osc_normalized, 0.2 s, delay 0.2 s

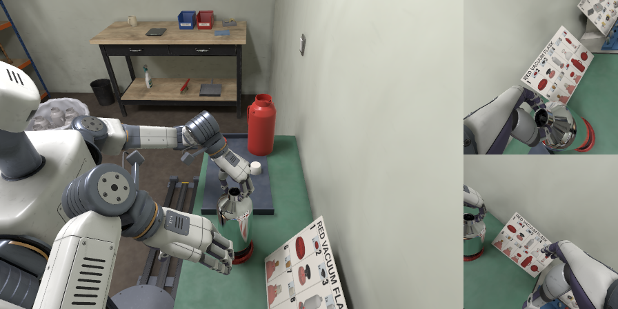R 406 -171 1252, 0 0 -100, 100 0 0, 96, tips 15 -12 123, 21 106 124, 4 106 125, -13 107 122, -28 104 102. L 496 98 1109, 0 0 -100, -85 52 0, 33, tips 15 -21 124, 24 -69 125, 6 -69 125, -10 -42 56, -22 -42 51. Base. Camera 469 -429 1716, 3 76 -65, 100 -5 -2

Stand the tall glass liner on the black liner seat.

[0.000, 0.000, 0.000, 0.000, 0.000, 0.000, -1.00, 0.000, 0.000, 0.000, 0.000, 0.000, 0.000, 0.000, 0.000, 0.000, 0.000, 0.000, 0.000, 0.000, 0.000, 0.000, -0.004, 0.008, -0.049, 0.000, 0.000, 0.000, 0.63, 0.000, 0.000, 0.000, 0.000, 0.000, 0.000, 0.000, 0.000, 0.000, 0.000, 0.000, 0.000, 0.000, 0.000, 0.000, 0.000, 0.000, 0.000]
